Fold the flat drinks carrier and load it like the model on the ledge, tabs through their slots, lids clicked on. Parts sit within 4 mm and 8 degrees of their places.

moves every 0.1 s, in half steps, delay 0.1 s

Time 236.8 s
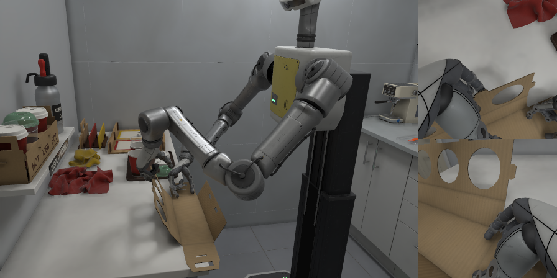C518 R480654556534575443411506455034t513515634i519583635m506547580r489535573e534598669 L460617524548575546580441513048t512492634i516403635m506453581r489464572e529595462

L561486523494504511500e515492462
L548490518494504509500
L527494511
hold
hold
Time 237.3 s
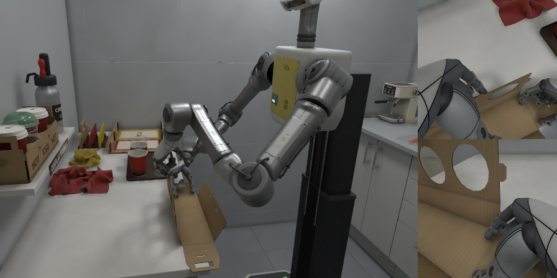C518 R480654556534575443411506455034t513515634i519584635m506547580r489535573e534598669 L473613528541582540586450514048t512492634i516404635m506453581r489464572e533594454

L500500500500500500500
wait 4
L500500500
hold
L500500502
hold
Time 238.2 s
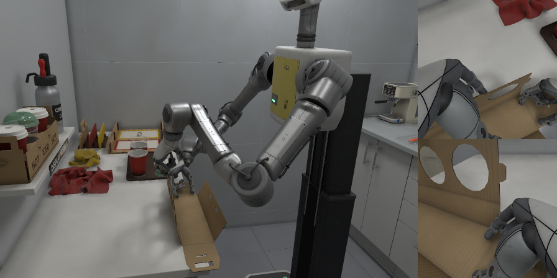C518 R480654556534575443411506455034t513515634i519583635m506547580r489535573e534598669 L473614528542582540586450514048t512492634i516404635m506453581r489464572e533594454

L500500500
hold
L516500503497500504500
L543502507494502513500
L565506513490504521500
